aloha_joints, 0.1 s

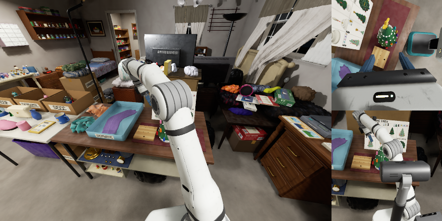R joints -22 29 64 -20 92 104, 627 152 371, 5 -35 -94, -99 -15 1, 70. Torso joints 426. Camera 11 138 715, 81 -12 -57, -14 -99 0
[-0.390, 0.514, 1.119, -0.343, 1.601, 1.814, 0.64, 0.426]

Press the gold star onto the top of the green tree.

done
